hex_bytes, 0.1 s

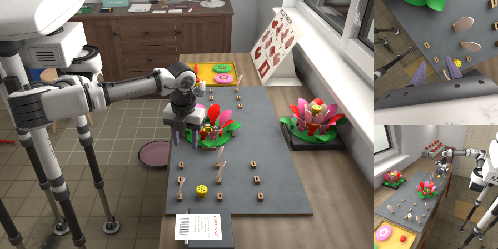R -21 589 749, 2 100 3, 94 0 -34, 48. Base. Camera 733, -2 57 82, 100 3 0

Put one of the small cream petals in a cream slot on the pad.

74387B7FB7EF7F0A9690B800800800
